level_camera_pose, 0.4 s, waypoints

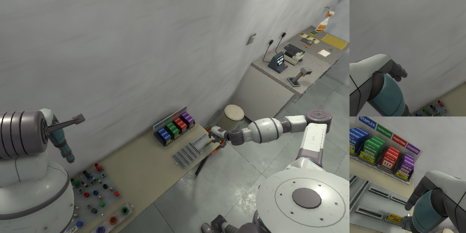R 373 1126 636, -5 100 6, -49 -8 87, 7, tips 21 39 153, 23 78 155, 8 55 93. L -314 511 261, 0 100 0, 63 0 -78, 119, tips 21 14 152, 30 -130 154, 6 -130 154. Base. Camera 1197, 7 81 59, 100 -8 0
R593781409495600506451492587007t500500500i500500500m500500500 L421628315500600500563500422119t500500500i500500500m500500500 B500500500

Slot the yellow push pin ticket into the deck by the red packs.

R593788409495600507451491586007m500500499
